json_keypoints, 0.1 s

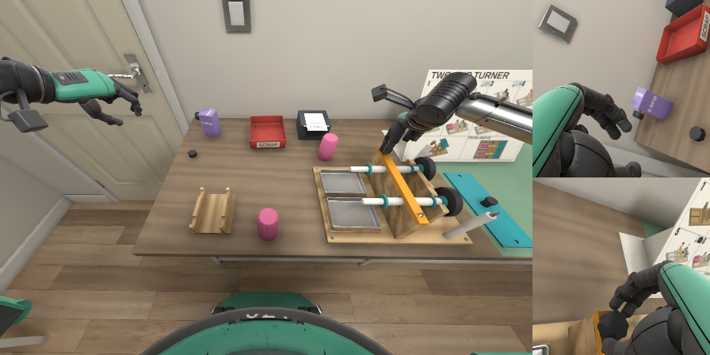R 519 -358 141, 0 0 -100, 82 -57 0, 30, tips 15 25 124, 25 70 126, 6 70 126, -10 41 57, -21 40 52. L 520 349 242, 41 7 -91, -68 69 -25, 32, tips 15 -23 124, 23 -70 125, 6 -70 125, -10 -40 66, -22 -39 59. Base. Head 0 46. Camera 123 0 493, 62 0 -78, 0 -100 0
{"right": {"points": [518.3, -357.7, 261.2, 498.0, -343.9, 141.1, 539.0, -372.2, 141.2], "thumb": [14.7, 25.0, 124.4], "index": [24.9, 69.9, 125.7], "middle": [6.2, 69.8, 125.6], "ring": [-10.2, 40.6, 56.8], "little": [-21.4, 40.2, 51.8]}, "left": {"points": [470.8, 340.5, 351.3, 502.2, 367.0, 235.6, 537.4, 331.2, 248.6], "thumb": [14.9, -23.3, 123.8], "index": [23.4, -70.2, 125.2], "middle": [6.5, -70.3, 124.9], "ring": [-9.7, -39.9, 66.1], "little": [-21.6, -39.3, 59.3]}, "base": [0.0, 0.0, 0.000], "head": [0.000, 0.800]}

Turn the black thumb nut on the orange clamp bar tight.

{"right": {"points": [518.3, -357.7, 260.6, 494.3, -341.4, 140.5, 542.7, -374.7, 140.7], "thumb": [15.5, 19.5, 124.4], "index": [23.9, 73.8, 125.7], "middle": [6.2, 73.7, 125.5], "ring": [-10.2, 39.6, 60.8], "little": [-21.4, 39.2, 54.8]}, "left": {"points": [471.0, 340.5, 351.2, 502.3, 367.0, 235.4, 537.6, 331.1, 248.4], "thumb": [15.0, -23.1, 123.8], "index": [23.4, -69.9, 125.1], "middle": [6.6, -69.6, 124.9], "ring": [-9.7, -39.9, 66.2], "little": [-21.4, -39.3, 59.0]}}
